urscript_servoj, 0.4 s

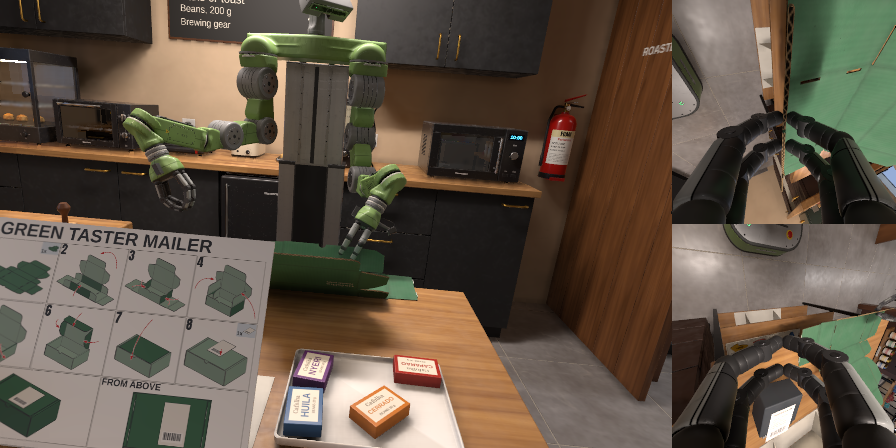R joints 30 -6 78 30 89 -145 -54, 501 -299 929, 8 50 -86, -4 87 50, 0, tips 19 -8 146, 18 5 146, -18 5 146, -18 -8 146. L joints 15 -12 31 89 66 -112 -158, 512 184 831, 35 -42 -84, 92 0 38, 2, tips 18 9 147, 18 -8 147, -18 -9 147, -18 9 147. Torso joints 711. Base. Camera 1629 186 1243, -96 -4 -28, -6 100 8
servoj([0.5174, -0.1012, 1.3700, 0.5251, 1.5449, -2.5320, -0.9405]) # right
rq_move(255) # right
set_thumb([0.019, -0.008, 0.146]) # right
set_index([0.018, 0.005, 0.146]) # right
set_middle([-0.018, 0.005, 0.146]) # right
set_ring([-0.018, -0.008, 0.146]) # right
servoj([0.2637, -0.2139, 0.5412, 1.5473, 1.1594, -1.9559, -2.7632]) # left
rq_move(252) # left
set_thumb([0.018, 0.009, 0.147]) # left
set_index([0.018, -0.008, 0.147]) # left
set_middle([-0.018, -0.009, 0.147]) # left
set_ring([-0.018, 0.009, 0.147]) # left
set_torso([0.711])
set_base([0.000, 0.000, 0.0000])

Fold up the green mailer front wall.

set_thumb([0.019, -0.005, 0.144]) # right
set_index([0.018, 0.002, 0.145]) # right
set_middle([-0.018, 0.002, 0.144]) # right
set_ring([-0.018, -0.004, 0.144]) # right
rq_move(178) # left
set_thumb([0.018, 0.030, 0.146]) # left
set_index([0.018, -0.029, 0.147]) # left
set_middle([-0.018, -0.029, 0.147]) # left
set_ring([-0.018, 0.029, 0.146]) # left
set_base([0.000, 0.000, -0.0001])
